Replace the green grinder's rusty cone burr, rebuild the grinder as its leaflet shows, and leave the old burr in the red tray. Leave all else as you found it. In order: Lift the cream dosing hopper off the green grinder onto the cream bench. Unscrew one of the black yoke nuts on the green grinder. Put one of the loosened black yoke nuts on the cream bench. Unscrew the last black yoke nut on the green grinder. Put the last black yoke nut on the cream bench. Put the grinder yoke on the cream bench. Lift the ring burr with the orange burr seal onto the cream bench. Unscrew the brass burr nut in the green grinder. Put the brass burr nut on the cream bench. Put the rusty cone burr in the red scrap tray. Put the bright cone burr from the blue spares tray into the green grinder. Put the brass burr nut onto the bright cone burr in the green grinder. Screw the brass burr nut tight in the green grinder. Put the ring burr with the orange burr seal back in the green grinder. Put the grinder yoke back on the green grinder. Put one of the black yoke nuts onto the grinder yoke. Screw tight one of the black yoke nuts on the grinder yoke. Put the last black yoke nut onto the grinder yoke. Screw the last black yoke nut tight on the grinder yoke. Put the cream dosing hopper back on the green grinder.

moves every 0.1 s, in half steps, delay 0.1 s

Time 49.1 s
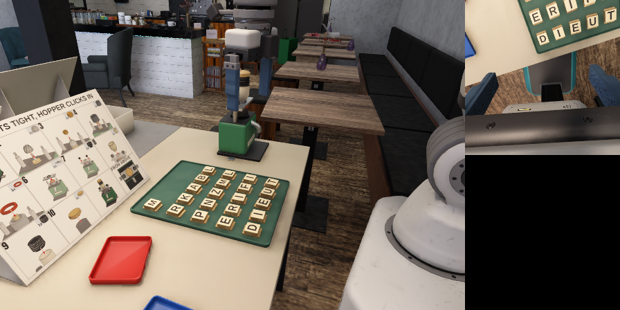C528 R509546393501600500554500584110e584452351

hold
B504500500
B514500500
B523500500
B526500501
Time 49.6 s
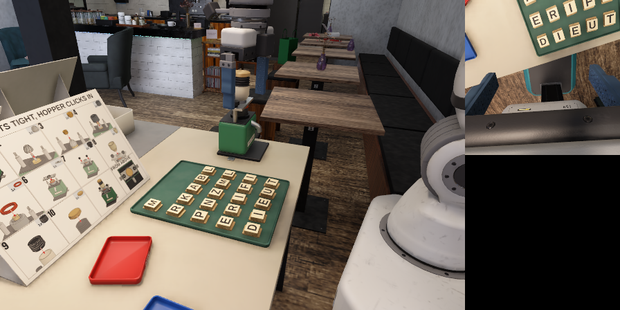C528 R504546396500600500554500584110e579452354

B521500501
B511500501
hold
hold
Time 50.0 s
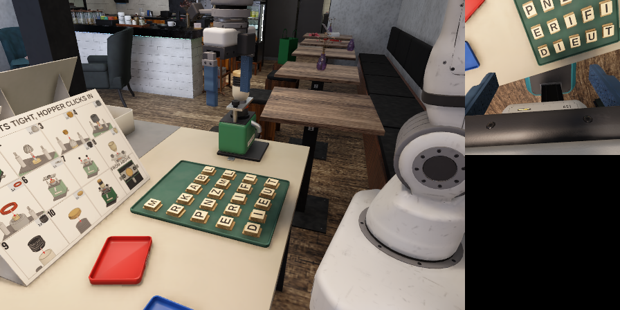C528 R499546399501600500554500584110e574452357

hold
hold
hold
R503488512500500500468 B500500500
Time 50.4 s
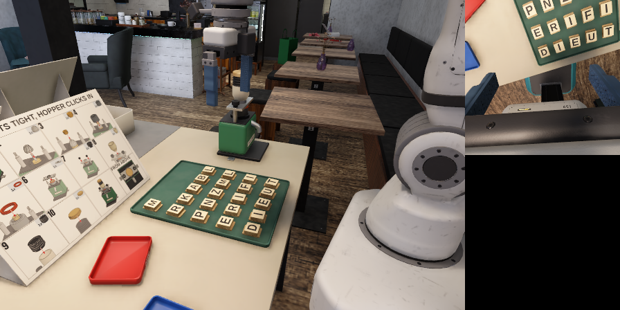C528 R499546399500600500554500584110e574452357

R503478530500502500500
R507484561500508500500
R510496587500516500500
R511504603500520500500
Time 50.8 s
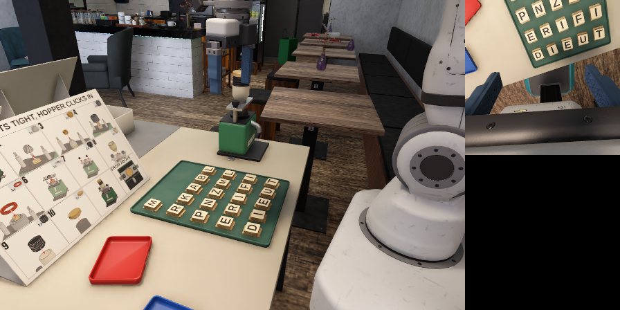C528 R501543411500600499559501581091e571452360

R511506607502518501500
R513506608503516499500
R514506611501516498500
R512506612501518498500
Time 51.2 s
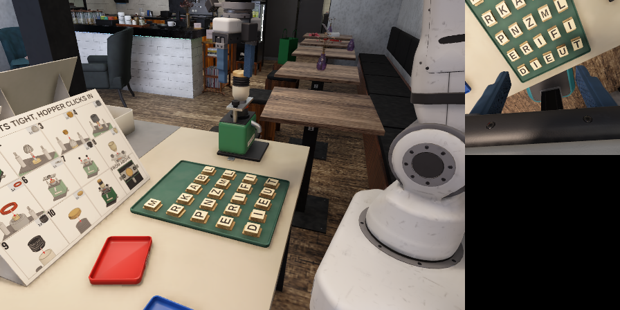C528 R503545435500600499569501572078e563455372

R512506610502518501500
R513506608502518501500
R512506610503518499500
R512506610503516499500
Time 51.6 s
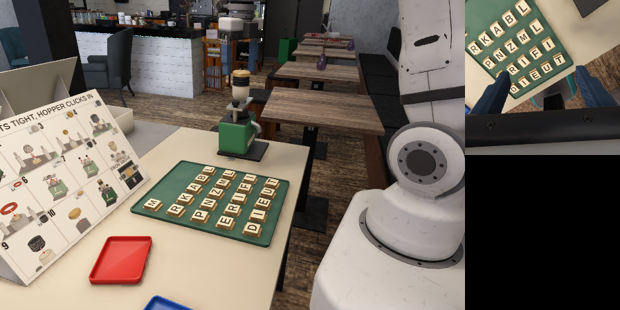C528 R506546459500600499578500562078e557460386

R512506610502516501500
R513506608502518501500
R513506608502518501500
R511506603500516500500
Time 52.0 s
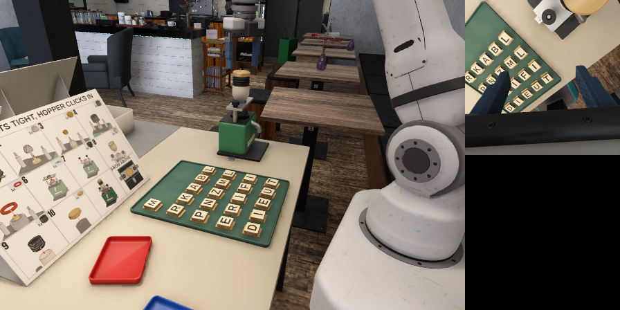C528 R508547482500600500586501552078e553469403

R511506594501514498500
R508506572503512499500
R505502546502508501500
R503500521
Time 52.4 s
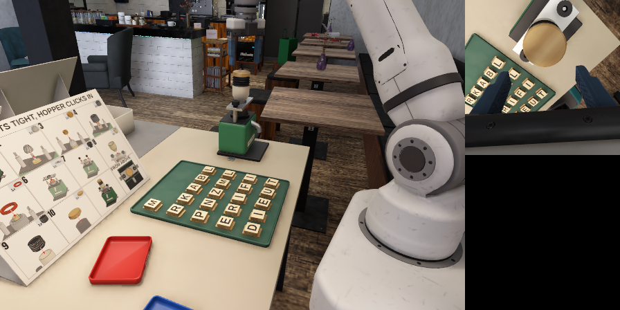C528 R510548499500600500590500544078e550478415

R501500507
hold
hold
hold
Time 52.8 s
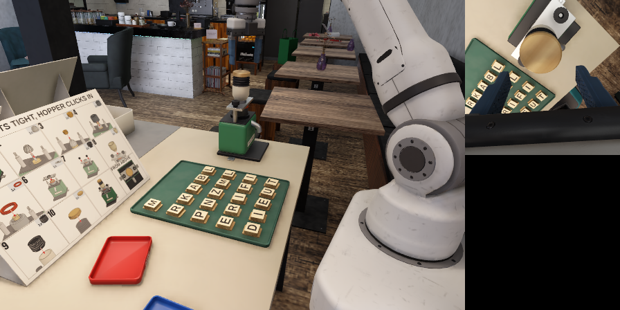C528 R510548499500600500590500544078e550479416

hold
R496508509
R491522518
R491550518
R493572510
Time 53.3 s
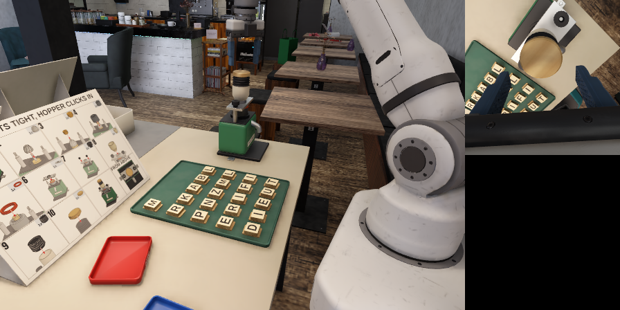C528 R509552502500600500590500544078e549482419

R496574505
R499568502
R502556501
R500544500
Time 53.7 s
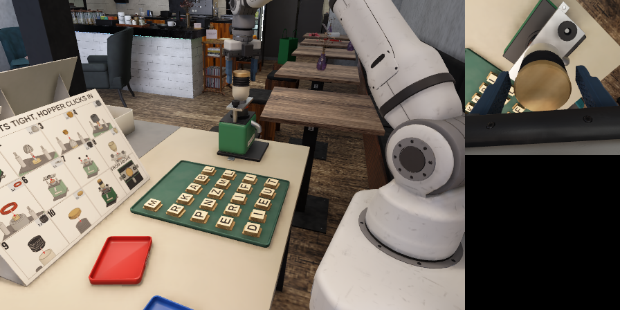C528 R508567503500600500590500544078e547486422

R500534500
R500528500
R500516500
hold
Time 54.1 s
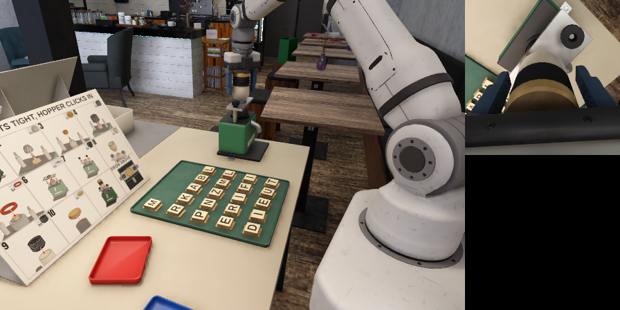C528 R508575503500600500590500544078e546487423

R501500498
hold
R500500500500500500469
hold
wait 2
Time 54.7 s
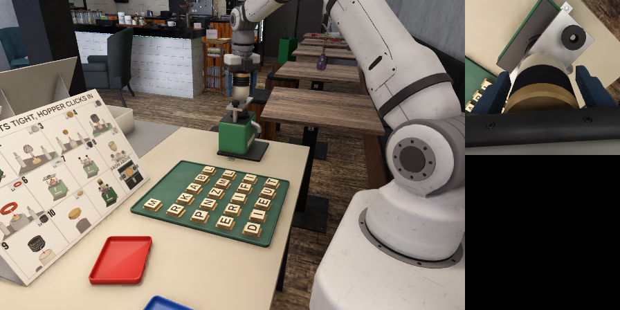C528 R508575503500600500590500544078e546487423

hold
hold
hold
hold
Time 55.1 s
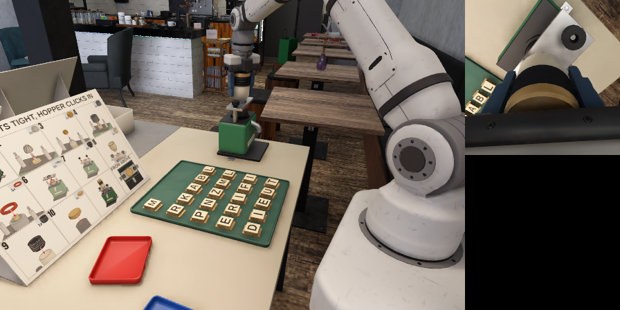C528 R508575503500600500590500544058e546487423

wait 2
R500496500
R500482500
R496466498
R476458491
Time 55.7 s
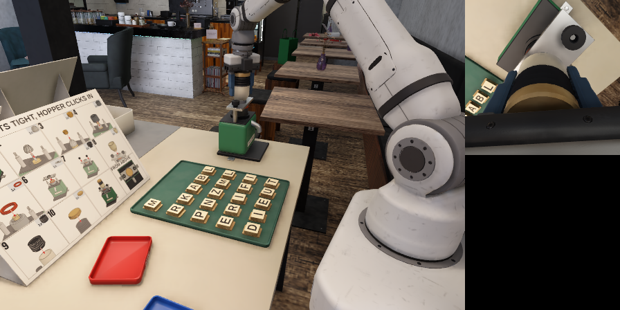C528 R508573503500600500590500544057e547486422

R450462483
R425480476
R413504470
R416534472
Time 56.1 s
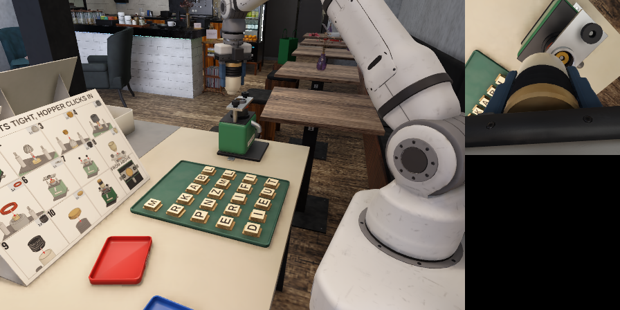C528 R496567499500600500590500544057e540488420

R427560477
R440576481
R450584483
R454588485
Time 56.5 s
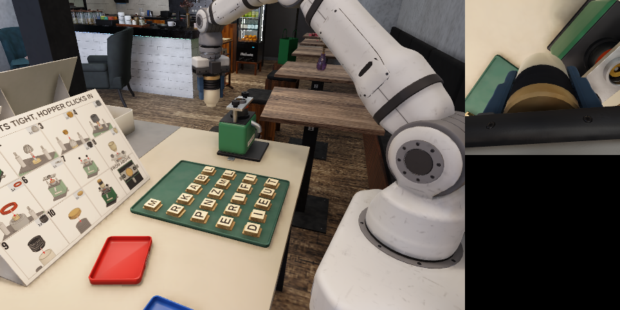C528 R481581494500600500590500544057e531496421

R456590486
R456590486
R458590487
R462586487
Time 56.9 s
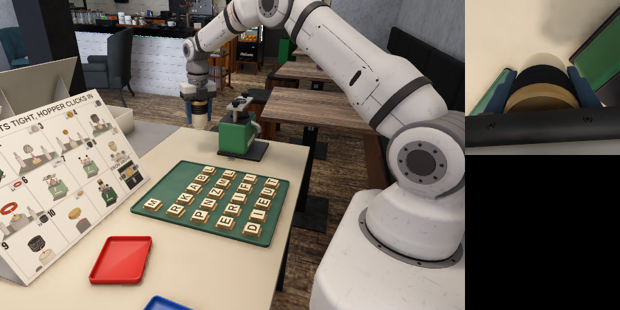C528 R471601490500600500590500544057e523507424

R469578490
R481560493
R493544497
R498530499
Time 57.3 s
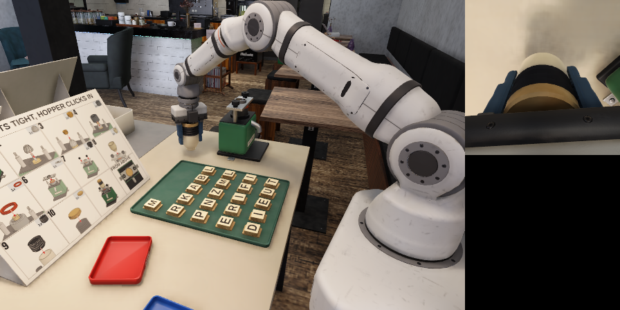C528 R465617489500600500590500544057e519516425

R500522500
R500512500
hold
hold
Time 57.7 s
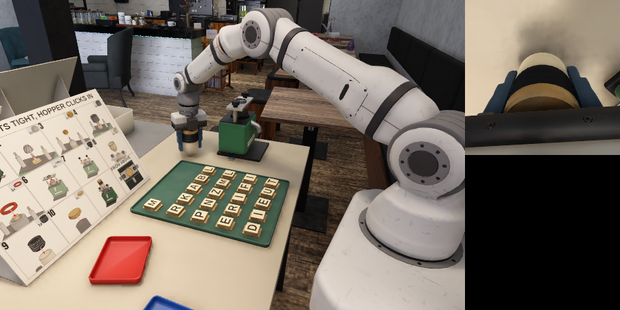C528 R465620489500600500590500544057e518518426

R500500500
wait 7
R500500500500500500521
hold
hold
hold
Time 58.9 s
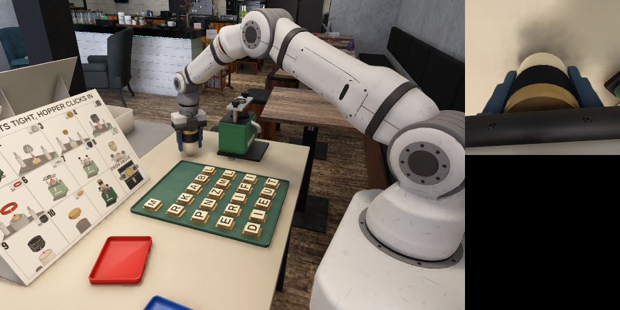C528 R465620489500600500590500544068e518518426

hold
hold
R500496500
R500482500
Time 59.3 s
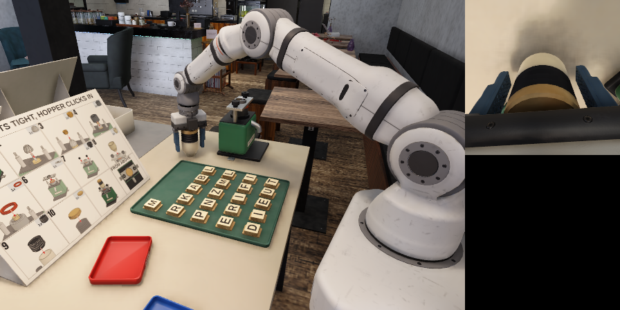C528 R465620489500600500590500544078e518518426

R502468501
R503456499
R501450498
R500446500
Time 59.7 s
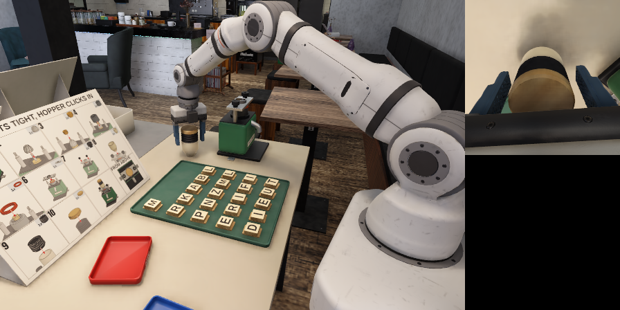C528 R465611489500600500590500544078e520513424

R503444499
R507436499
R516428499
R535418501
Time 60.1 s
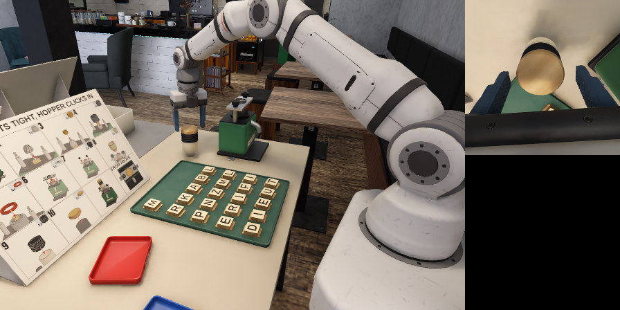C528 R467598489500600500590500544078e523505422

R554412503500498500463
R564412501500496500500
R569418499
R579432502498496499500
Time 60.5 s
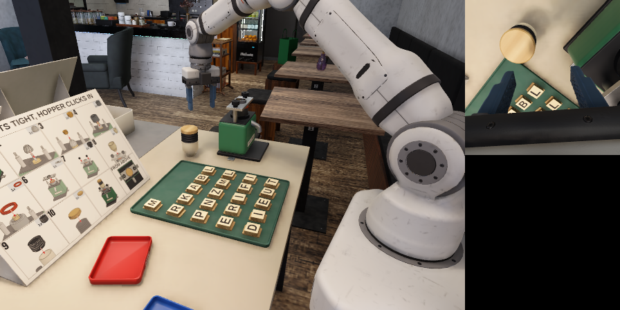C528 R480579489500600500589500545057e532490418

R590450502
R596474503500496500500
R591494503501494498500
R564518501
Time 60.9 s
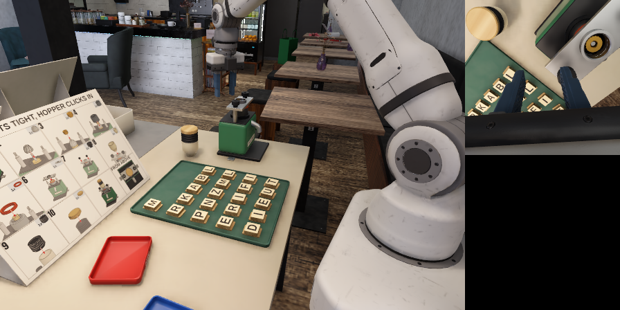C528 R500572490499600500587500549041e544480415

R532534502
R511540501
R504532500
R500518500
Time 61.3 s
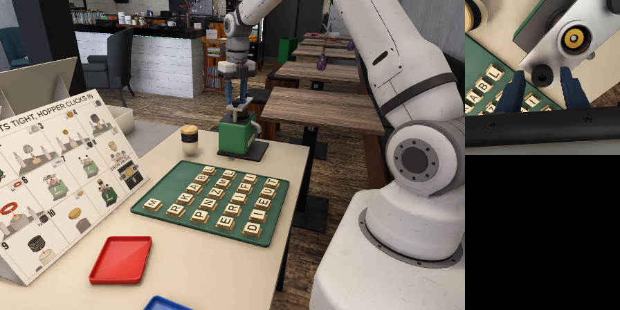C528 R504580490500600500587500549041e545481416

hold
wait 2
R500498500500500500473
hold
hold
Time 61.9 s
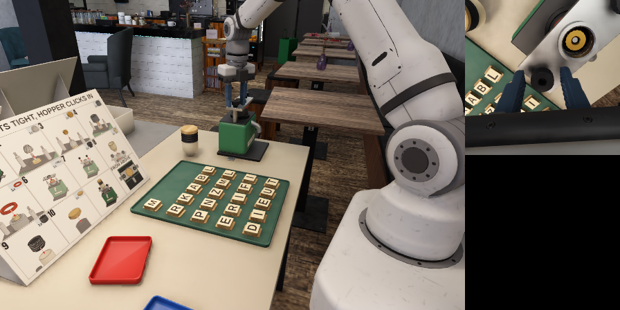C528 R504580490500600500587500549041e545481416

hold
hold
hold
R501500498500490500500
